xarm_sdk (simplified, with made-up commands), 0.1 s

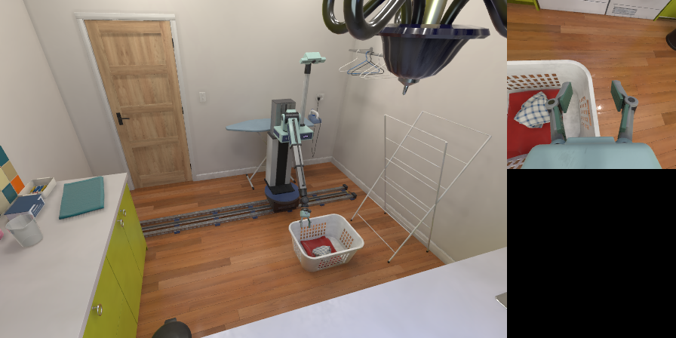R 847 -135 479, 73 -21 -65, -10 -97 21, 66. Base. Camera 2199 -1002 1997, -82 24 -52, 27 96 1
arm.set_servo_cartesian([847.0, -135.3, 479.1, 162.2, -47.3, 7.3])
arm.set_gripper_position(586)
base.move(0.0, 0.0, 0.0)

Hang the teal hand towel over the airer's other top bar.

arm.set_servo_cartesian([830.8, -191.8, 538.6, 156.7, -48.6, 2.4])
base.move(0.0, 0.1, 0.0)
